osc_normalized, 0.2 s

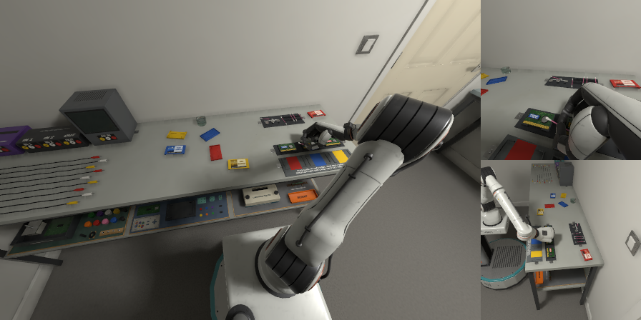R 536 -271 34, -1 62 -78, 100 1 0, 0, tips 25 58 154, 27 74 156, 9 64 89, -15 61 79, -31 60 72. Base. Camera 16 142 636, 62 -10 -78, -16 -99 0

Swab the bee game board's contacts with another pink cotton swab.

[-0.002, 0.004, -0.033, 0.006, 0.002, -0.001, 1.00, -0.003, -0.006, 0.002, -0.002, 0.009, 0.002, 0.000, 0.000, 0.000, 0.000, 0.000, 0.000, 0.000, 0.000, 0.000, 0.000, 0.000, 0.000]
